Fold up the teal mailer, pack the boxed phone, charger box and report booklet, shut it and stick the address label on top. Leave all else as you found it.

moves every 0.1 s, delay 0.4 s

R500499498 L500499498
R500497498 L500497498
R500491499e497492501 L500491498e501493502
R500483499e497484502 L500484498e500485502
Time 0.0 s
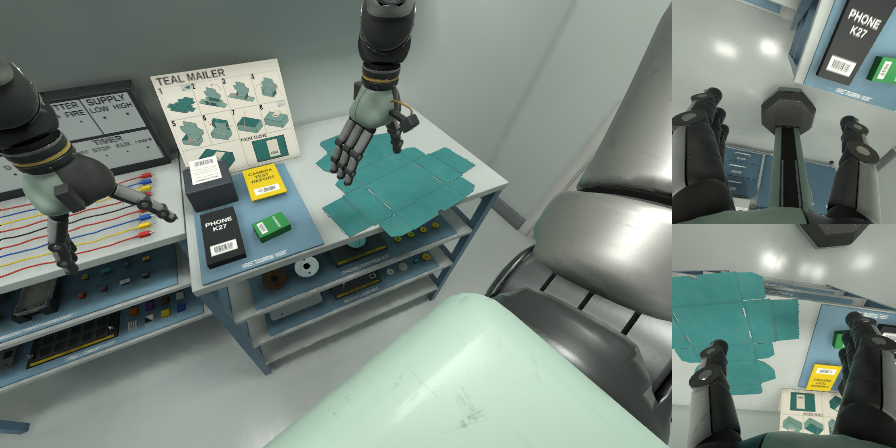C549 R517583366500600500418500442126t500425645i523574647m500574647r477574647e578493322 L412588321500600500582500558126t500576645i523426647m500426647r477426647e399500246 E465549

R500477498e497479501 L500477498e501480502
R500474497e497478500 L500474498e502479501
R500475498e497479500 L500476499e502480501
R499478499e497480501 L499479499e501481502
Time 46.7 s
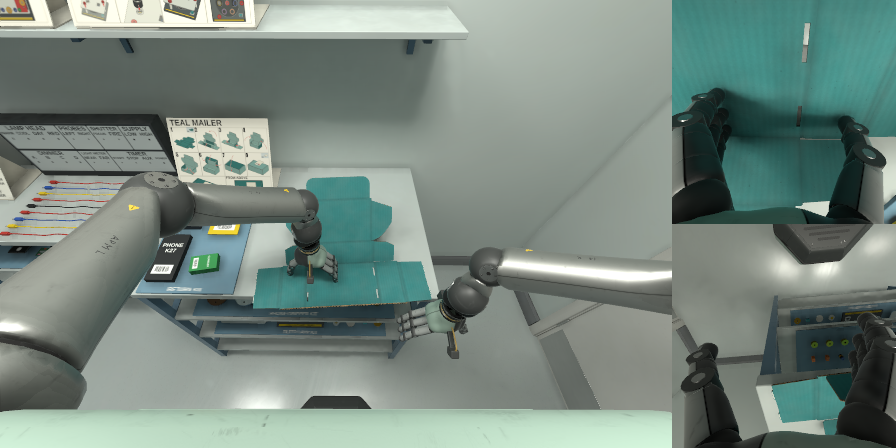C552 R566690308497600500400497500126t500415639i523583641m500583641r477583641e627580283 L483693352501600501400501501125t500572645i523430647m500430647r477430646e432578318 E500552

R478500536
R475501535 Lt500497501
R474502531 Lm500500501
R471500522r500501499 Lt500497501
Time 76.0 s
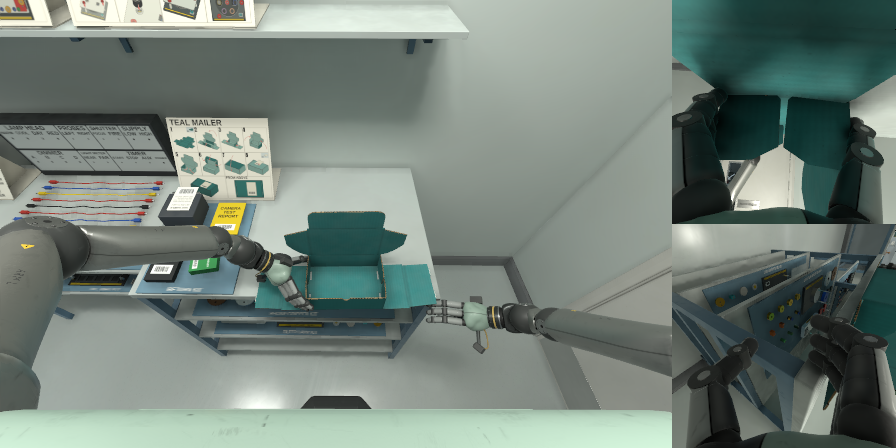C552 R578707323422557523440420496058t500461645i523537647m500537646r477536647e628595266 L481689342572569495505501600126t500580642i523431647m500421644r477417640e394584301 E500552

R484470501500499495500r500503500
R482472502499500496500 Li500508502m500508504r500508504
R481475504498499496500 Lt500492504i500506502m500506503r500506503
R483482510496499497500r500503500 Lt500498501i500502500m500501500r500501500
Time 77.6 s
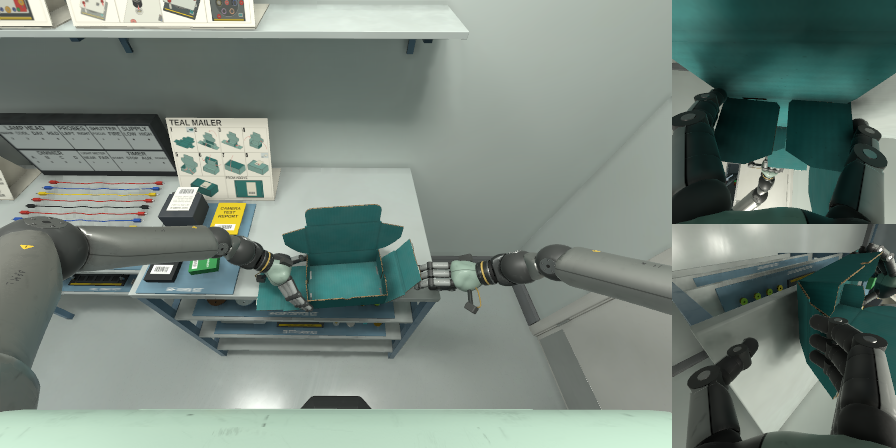C552 R565678336430570517429429499058t500461645i523536646m500537646r477537646e635575270 L480690342572569496504501600126t500584640i523431648m500418643r477413638e394584301 E500552

R473480510497494488500 Lm500507503r500505503
R470484504498496491500 Lr500505503
R469490499500499493500 Li500507502r500503502
R468494496501500493500 Li500506502m500507503r500502501
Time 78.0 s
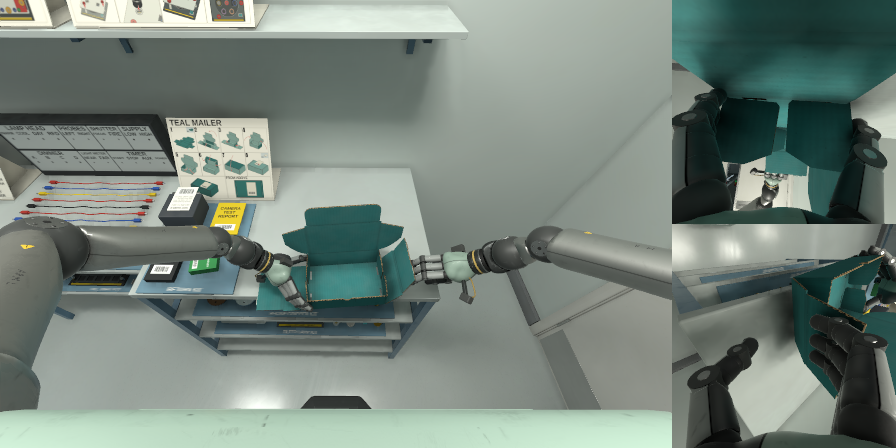C552 R560673339436576511423436496058t500461645i523537646m500537646r477537646e634573274 L480690342572570496505501600126t500582640i523431648m500421644r477413638e394584301 E500552

R468497496500500492500 Lt500496502i500504501m500505502r500499500
R468500497500500490500i500502501 Lt500498501m500504502r500498499
R469503497501500488500i500503501 Lt500500501i500503501m500503502r500497499
R473507497501500486500i500505501 Lt500501500i500502501m500502501r500499500
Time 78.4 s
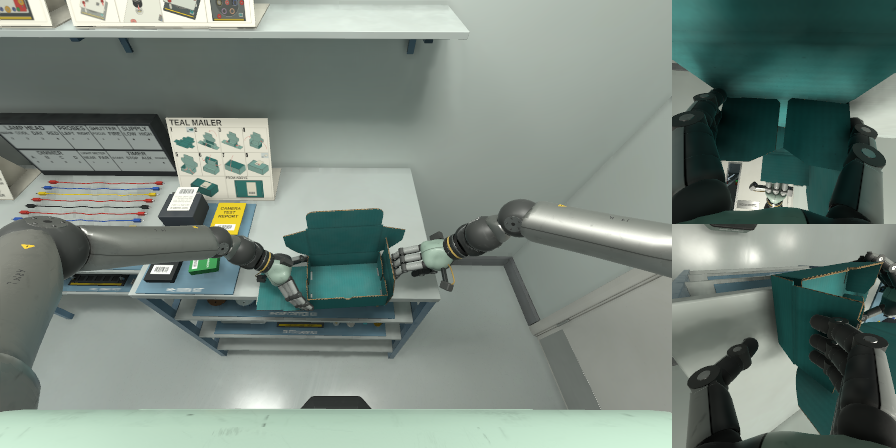C552 R548668340447584507415447494058t500461645i523537646m500537646r477537646e629570283 L481690342572569496505501600126t500580642i523431647m500422645r477416640e394584301 E500552

R479511497501500484500i500506501 Lt500501500m500502501r500499500
R485512498502500484500i500506501e462500531 Li500501500m500501500
R490513498502500484500 Lr500499499
R495513499501500484500i500504500 Lt500498501i500503500m500502501r500501501
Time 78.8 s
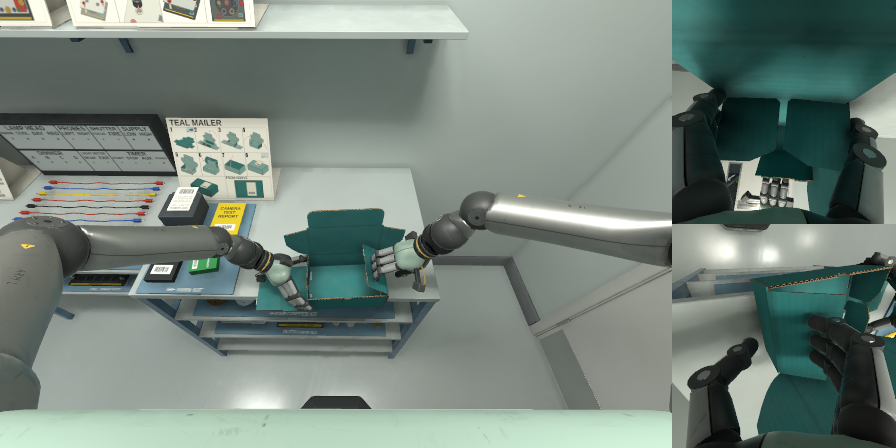C552 R535669340460592508408461494058t500461645i523534646m500537646r477537646e620571293 L480690342572569496505501600126t500582641i523431647m500422645r477414639e394584301 E500552

R496513498501500484500t500501500i500499500m500499500r500499500
R498510499500500486500t500504500m500498500r500498500 Li500502500
R499508500499500489500t500510499i500494499m500495500r500495500
R501508500499500491500t500520496i500489498m500490499r500490499 Lm500503501
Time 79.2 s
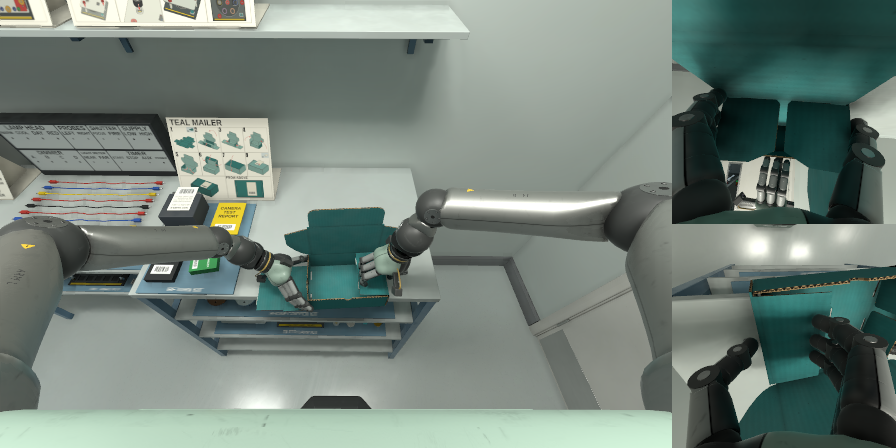C552 R530674339483598509402483493058t500461645i523539647m500537646r477537646e606571306 L481690342572569496505501600126t500583641i523431647m500422644r477413639e395584301 E500552

R501508499499500492500t500529491i500483497m500486497r500486497 Lr500501500
R500507498499500493500t500526492i500486498m500489498
R499507498500500494500t500521494i500487498m500489498r500490498
R497507498500500496500t500511499i500493500m500495501r500497501
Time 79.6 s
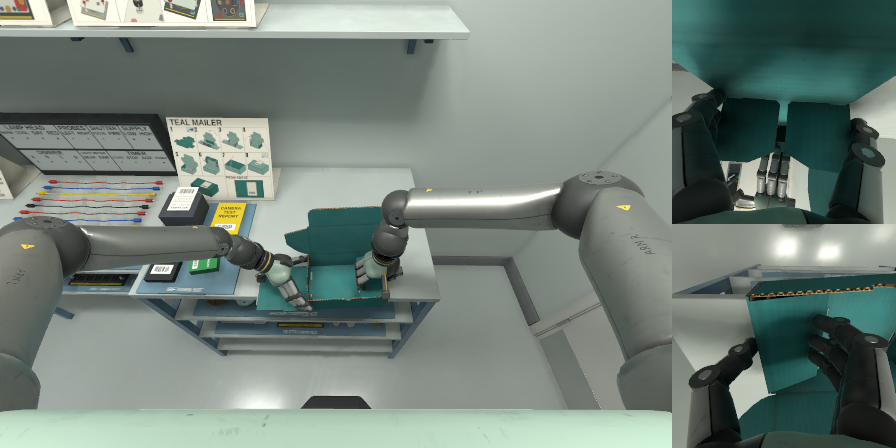C552 R530679339501600509400502493053t500464645i523538647m500534646r477534646e592573313 L481690342572569496505501600126t500583641i523431646m500422645r477414640e395584301 E500552

R497508498500500498500t500504500i500498500m500499501r500500501
R498509498t500501500i500502500m500502500r500502500
R500509498t500496502i500503502m500503502r500504502
R502508498500499502500m500504502r500504502
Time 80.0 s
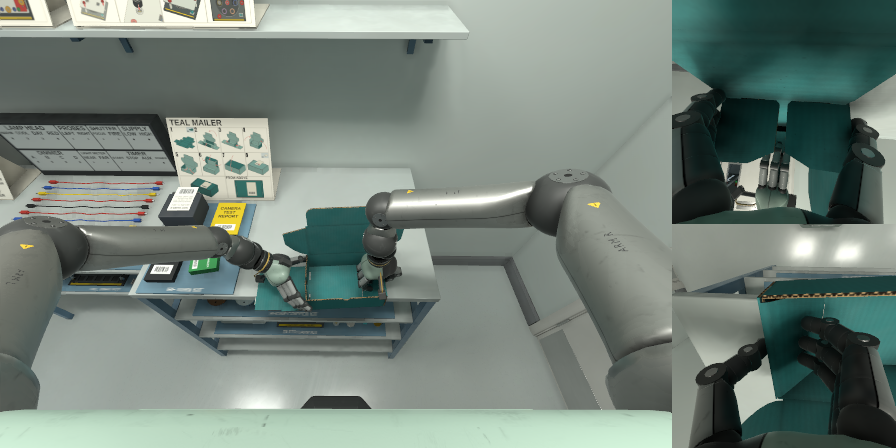C552 R531681340512599508401513494028t500477642i523526645m500523644r477521644e584574315 L480690342572570495505501600126t500583641i523430646m500421644r477414639e394583301 E500552

R504507498500499504500t500502501i500499501m500500501r500501502
R505506499500500505500t500513497i500494499m500493499r500494499
R506505499500500506500t500509498i500496499m500495499r500496499
R505503498500500509500t500505499
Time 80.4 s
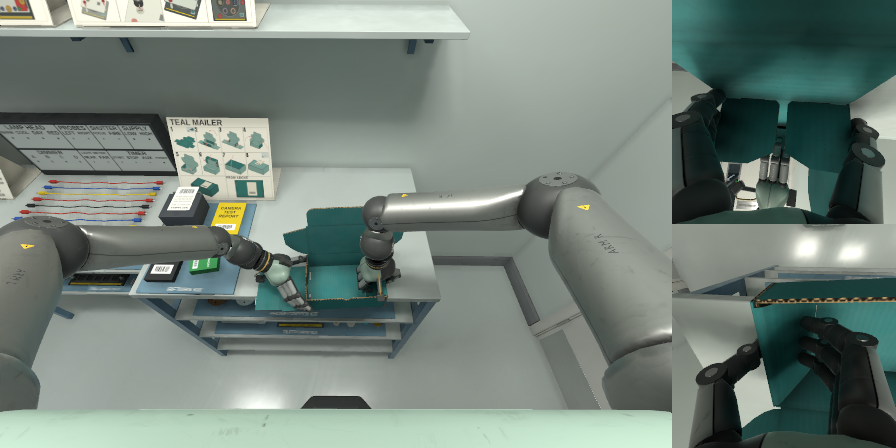C552 R531684339513599508401514493033t500473643i523526646m500525646r477523645e582576316 L480690342572570495505501600126t500583641i523430646m500421644r477414639e395583301 E500552

R505501497500500513500t500504500i500496500m500495500r500497500
R506500497500500514500t500504500i500495500m500495499
R506499498501500514500t500505499i500495499m500494499r500496500
R505498498501500515500t500507498i500494499m500493498r500495499
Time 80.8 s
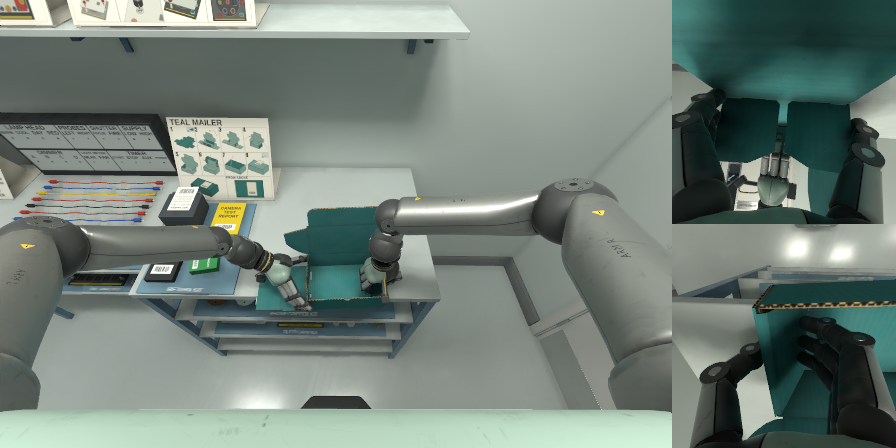C552 R533686339505600508400506493027t500478643i523524646m500523646r477522646e587577313 L481690342572570496505501600126t500583641i523431646m500421644r477414639e395584301 E500552

R505499498501501515500t500507498i500494499r500494499e529500481
R505499498501501514500t500508498i500494499m500493499 L500500499
R505499498501500513500t500508498i500494499m500493499r500494499
R503498499501500509500t500508497i500494498m500493498r500493498
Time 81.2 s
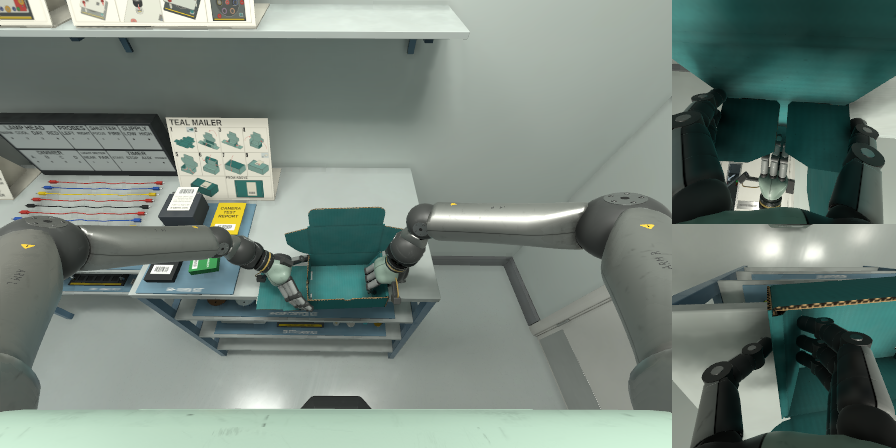C552 R534686339485599509401486493023t500480643i523522646m500521646r477520646e601577307 L481690342572569496505501600126t500583641i523431646m500422644r477414639e394584301 E500552

Rt500509498i500492498m500491498r500492498
R500500500t500510497m500491497r500492497
R500501500i500492498m500491497r500492497
R500501499t500512496i500492498m500490497r500491497
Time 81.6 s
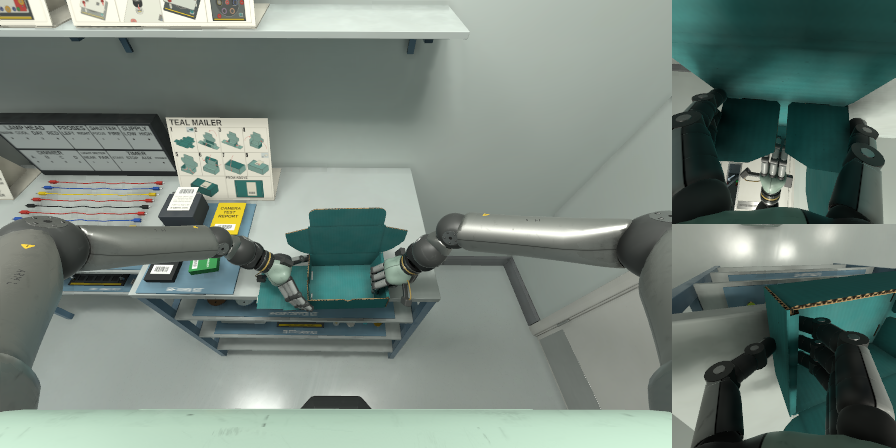C552 R536686338467594510406468494017t500483643i523519646m500518646r477518646e612578299 L481690342572570496505501600126t500583641i523431646m500422644r477414639e394584301 E500552

R500502499t500513495i500491497m500489496r500490497
hold
hold
R500499499t500515495i500490497m500488496r500489496
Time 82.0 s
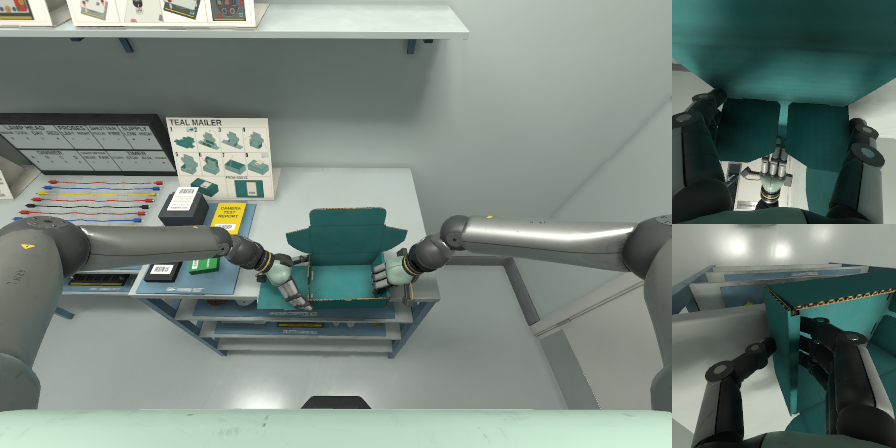C552 R536687339466593510406466494016t500484643i523518646m500517646r477517646e614578297 L481690342572570496505501600126t500583641i523432646m500422645r477414639e394584301 E500552

hold
Rt500516493i500489496m500487495r500488495
hold
Rt500518492i500488496m500486495r500487495
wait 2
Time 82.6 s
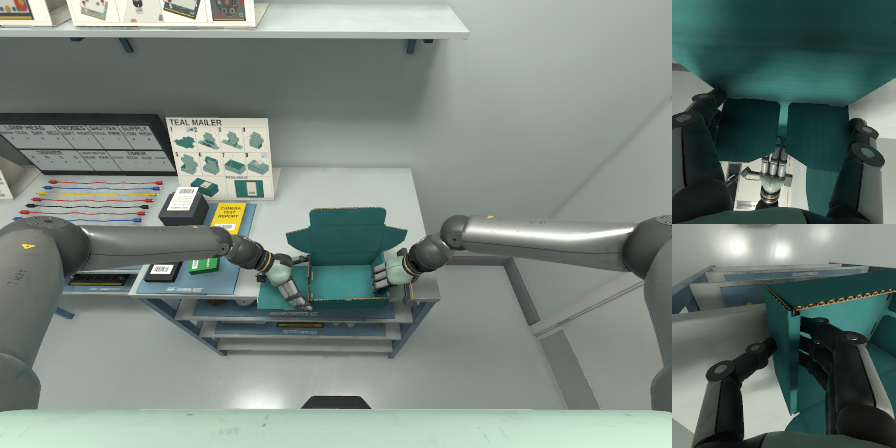C552 R536686339466593510406466494016t500484643i523518646m500517647r477517646e614578297 L481690342572570496505501600126t500583641i523432646m500422645r477414639e395584301 E500552

Rt500519491i500487495m500485494r500486494
Rt500514494i500491497m500489496r500490496
Rt500504499i500497499m500497499r500497499
Rt500503499
Rt500516494i500490497m500489497r500490497
Rt500527486i500483494m500482493r500483494
Rt500530483i500482493m500481492r500481492
Ri500482493m500481492
Ri500482493
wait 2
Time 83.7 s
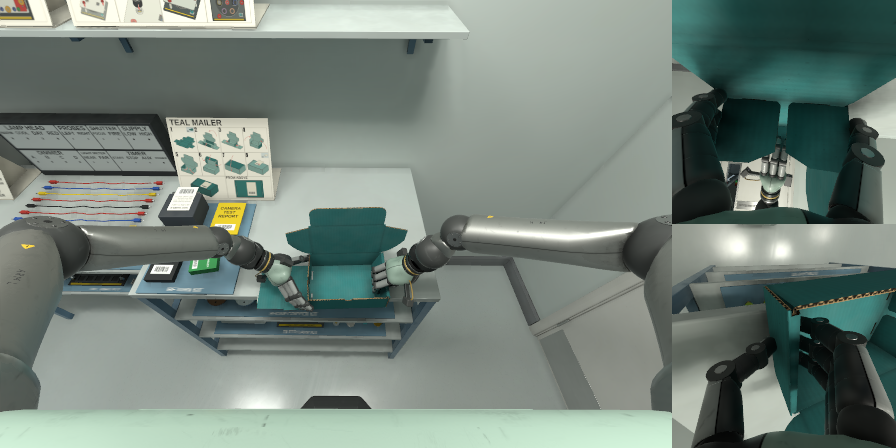C552 R536686339466593510406466494015t500484643i523518646m500517647r477517646e614578297 L481690342572570496505501600126t500583641i523432646m500422645r477414639e394584301 E500552

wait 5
R500500499
hold
hold
R500501498500500503500
R501503498499501507500
R501503498499501508500
R501503498500501508500
R500502498500502508500
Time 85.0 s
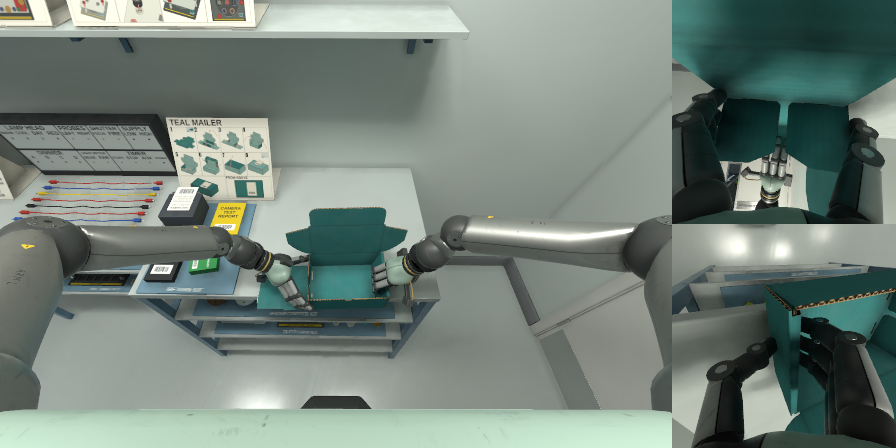C552 R536686339465593510406466493014t500485643i523518646m500517647r477516646e614578297 L481690342572570496505501600126t500583641i523432646m500422645r477414639e394584301 E500552

R500502498499502508500t500526486i500481492m500479491r500479491
R500502498499501508500
R500502498500501508500
R499501498500501505500
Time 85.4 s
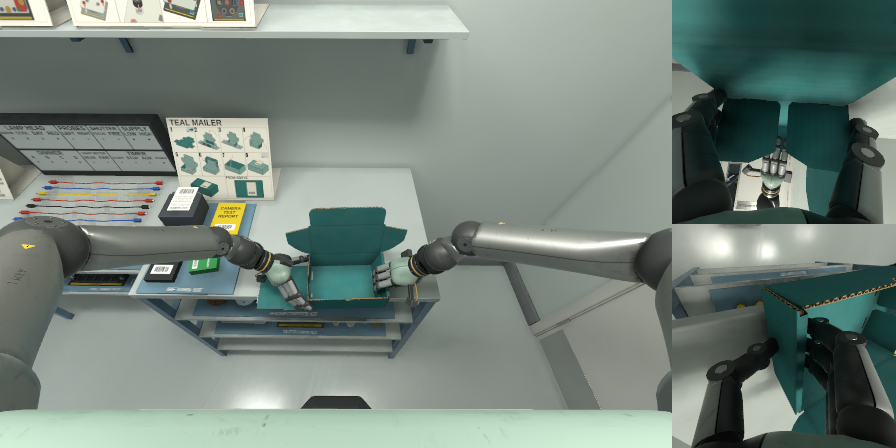C552 R536687339455589511411455495014t500486642i523518646m500518647r477518647e617580294 L481690342572570496505501600126t500583641i523432646m500422645r477414639e394584301 E500552

hold
hold
hold
hold
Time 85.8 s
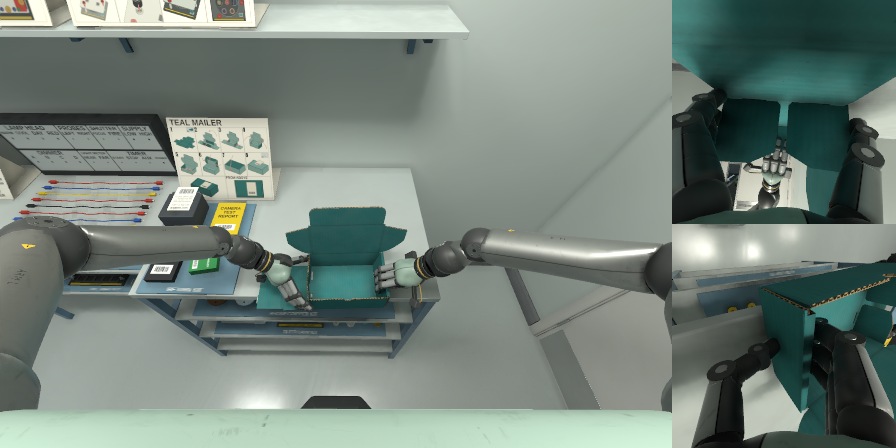C552 R537687339447584511415447497012t500488641i523517646m500517647r477518647e620581290 L480690342572570496505501600126t500583641i523432646m500422645r477414639e394584301 E500552

hold
Rt500524488i500485494r500479491
hold
hold
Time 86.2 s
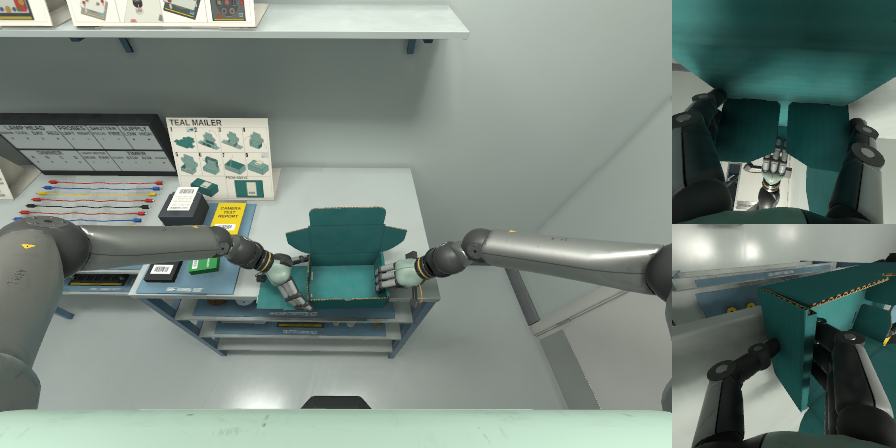C552 R537687339447584511416447497010t500488641i523515645m500516646r477517646e620581290 L481690342572570496505501600126t500583641i523432646m500422645r477414639e394584301 E500552

hold
hold
hold
hold
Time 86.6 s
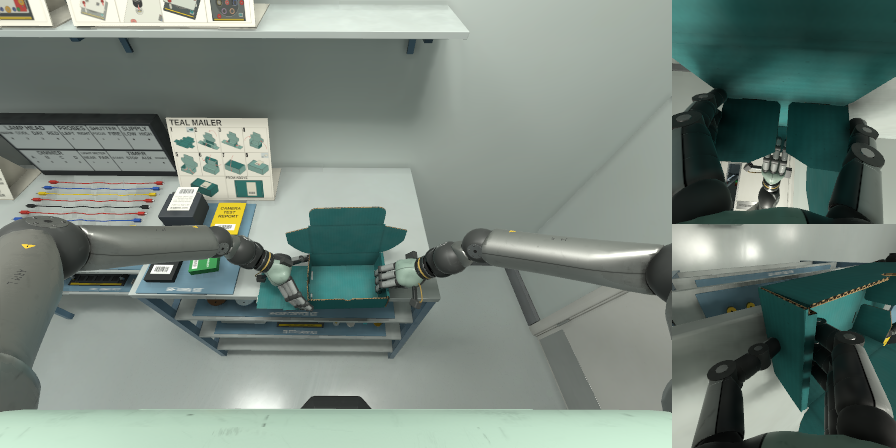C552 R537687339446584511416446497010t500488641i523515645m500515646r477516646e620581290 L480690342572570496505501600126t500583641i523432646m500422645r477414639e394584301 E500552

hold
Rt500519492i500489496m500485494r500484493
Rt500514495i500492497m500488495r500486494
R497502498499501498500t500511497i500493498m500489496r500487495
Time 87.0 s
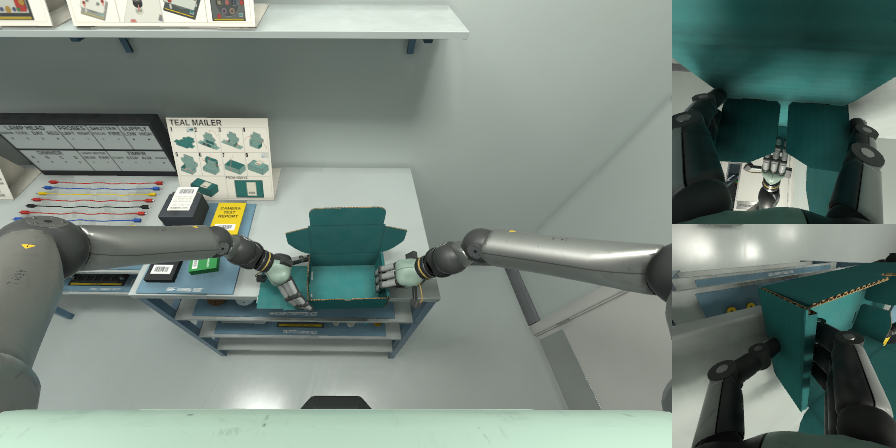C552 R537687339446584511416446497010t500488641i523515645m500515646r477516646e620581290 L480690342572570496505501600126t500583641i523432646m500422645r477414639e394584301 E500552

R497503498500501495500t500509497i500495498m500491496r500488495
R497504498500500493500t500507498i500496499m500492497r500489496
R497505498500500493500t500506498r500490496
R497505498499500493500t500505499i500497499m500493498
R497506498499500493500m500494498r500491496
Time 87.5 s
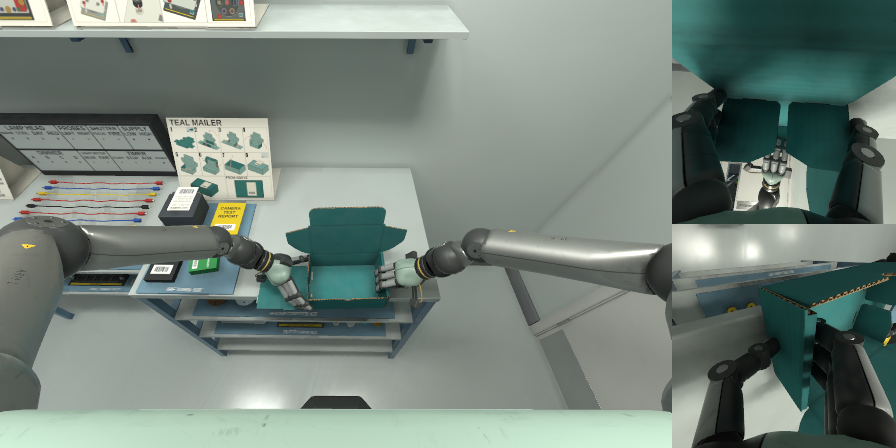C552 R536687339448585511415448497010t500487642i523515645m500515646r477516646e620581290 L480690342572570496505501600126t500583641i523431646m500422645r477414639e394584301 E500552

R497507498500501492500t500505499r500492497
R497507498500501492500
Rt500506498m500495499r500495499
hold
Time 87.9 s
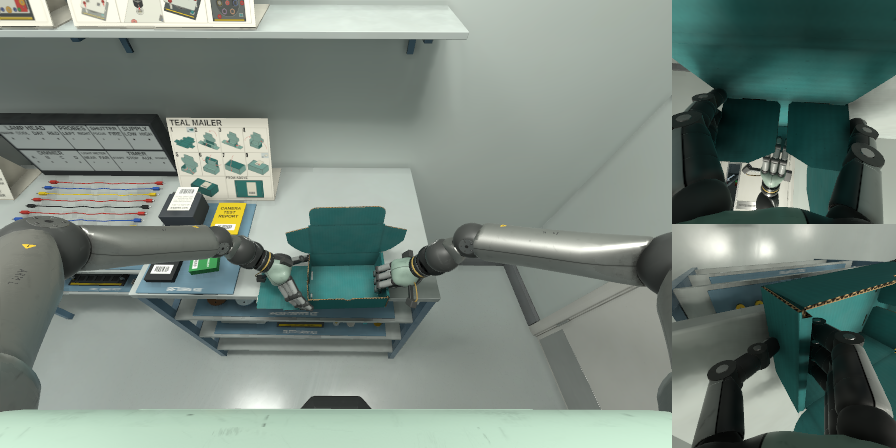C552 R536687339457589511410457497011t500487642i523515645m500515646r477515646e617580293 L481690342572570496505501600126t500583641i523431646m500422645r477414639e395584301 E500552

hold
Rt500505499
hold
hold
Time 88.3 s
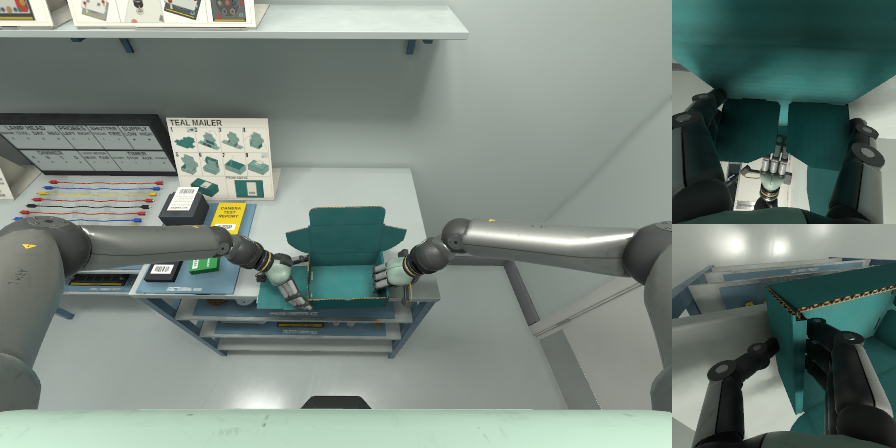C552 R536688340465593512406465497010t500487642i523515645m500515646r477515645e614580297 L481690342572570496505501600126t500583641i523431646m500422645r477414639e395584302 E500552

Rt500512496i500492498m500490497r500489497
R498504498499500502500t500522489i500486495m500484494r500483494
Rt500524487i500485494m500482493r500482493
R498503497500500503500t500525486i500485494m500482492r500482492
R498503497500499506500t500524487m500484493r500483493
R498501498499499508500r500483493
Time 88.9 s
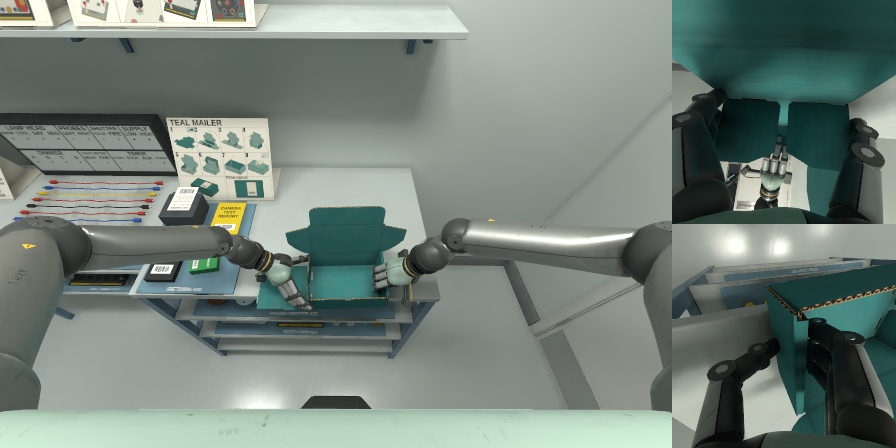C552 R536688339465593512406466497010t500488641i523515645m500515646r477516646e614580297 L480690342572570496505501600126t500583641i523431646m500422645r477414639e395584302 E500552

R498501498499500509500i500488495m500485493
R498501498500500510500m500484493
R498501498500500511500t500521489i500487495r500482492e504504494
R498501498499500510500
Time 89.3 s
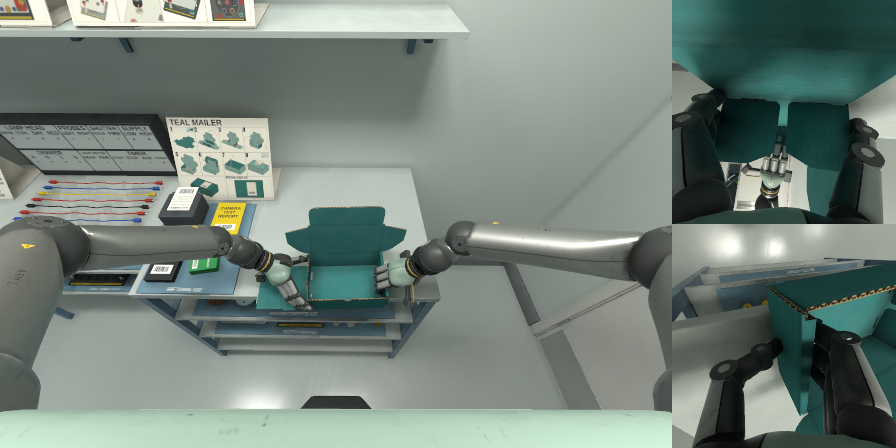C552 R537688339461591512408461497003t500491640i523511644m500512645r477513645e616580294 L480690342572570495505501600126t500583641i523431646m500422644r477414639e394584301 E500552

R498501498500500506500
hold
Ri500486493m500482491r500480490
hold
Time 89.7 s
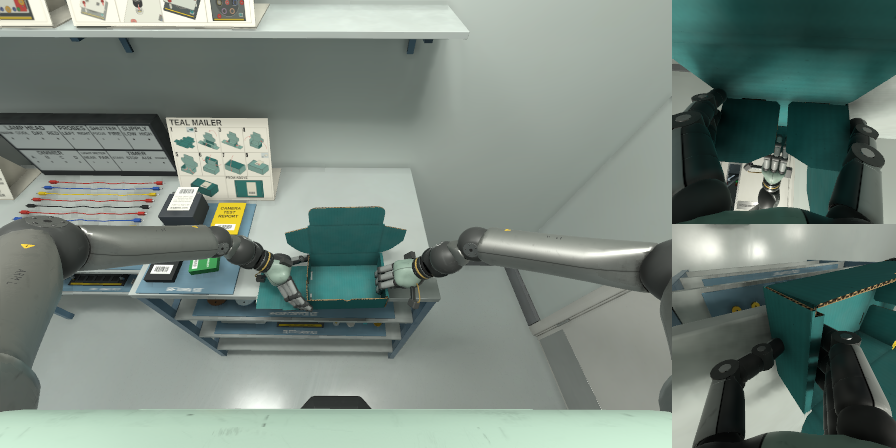C552 R537688339449585511414449497003t500492640i523512645m500513646r477514646e619581291 L480690342572570495505501600126t500583641i523431646m500422644r477414639e394583301 E500552

hold
R497500498500500498500t500519490
R496500498500500493500
R496501498500500491500
R496501498500500491500
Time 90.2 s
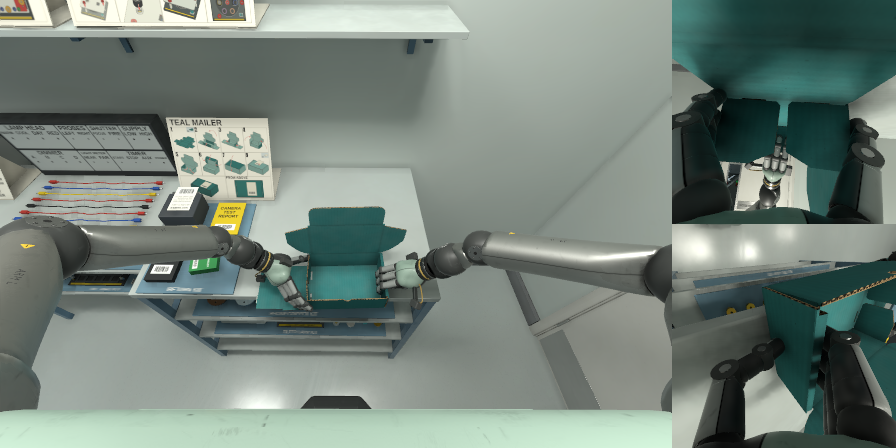C552 R537688339445583511416445497003t500492640i523512645m500513646r477514646e620582290 L480690342572570495505501600126t500583641i523431646m500422644r477414639e394583301 E500552

R496501498500501491500
R496502498500500490500
R496502498500500490500
R496503498500500490500
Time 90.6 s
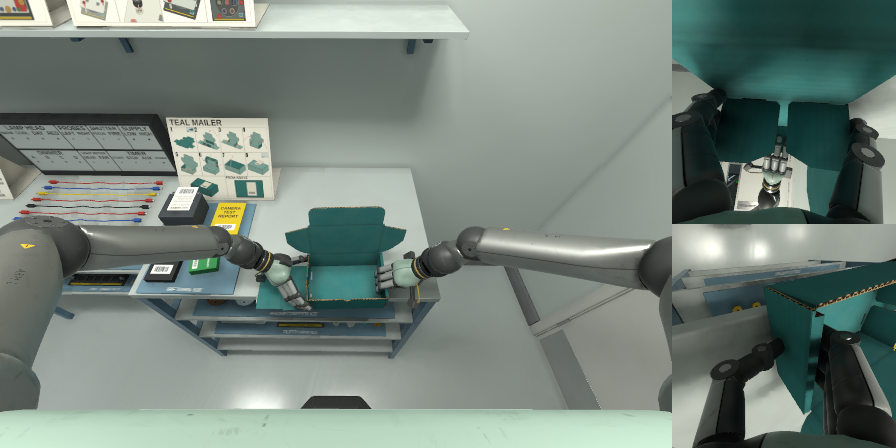C552 R537688339453588511412453497003t500492640i523512645m500512646r477513646e618581292 L480690342572570495505501600126t500583641i523431646m500422644r477414639e394583301 E500552

R496503498500500490500
R496503498500500490500
R496504498500500490500
R497504498500500490500
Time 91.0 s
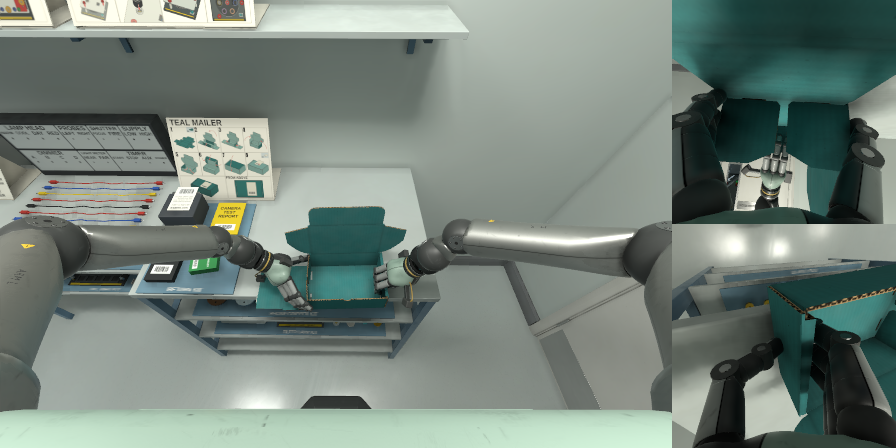C552 R536688339466593512406466497003t500491640i523511645m500512645r477513645e614580297 L480690342572570495505501600126t500583641i523431646m500422644r477414639e394584301 E500552

Rt500522489i500488496m500485494r500484493
hold
hold
Rt500518491i500492497m500489495r500487495
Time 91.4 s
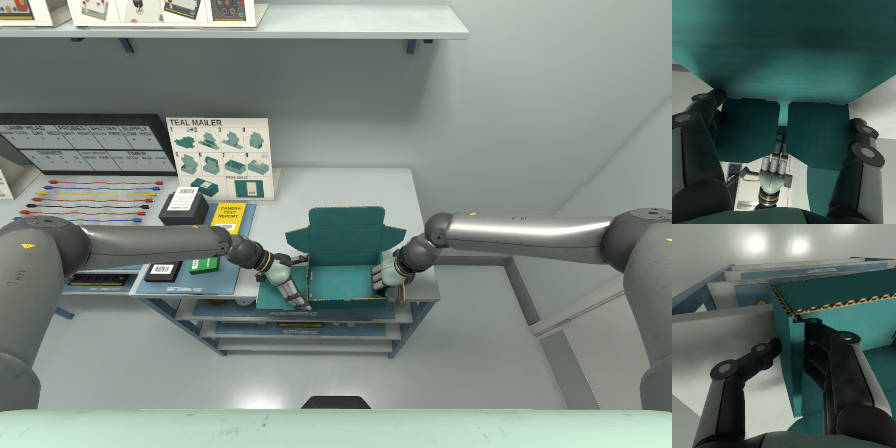C552 R536688339480597512402481497003t500490641i523511644m500511645r477511645e608579302 L480690342572570495505501600126t500583641i523431646m500422644r477414639e395584301 E500552

R498505498500500499500t500513494i500495498m500491496r500490496
R498505498500500498500t500510496i500496499m500493497r500492497
R498506498500500498500t500508497i500497499m500494498r500493497
R498506498500500497500t500506499i500498500m500495499r500494498
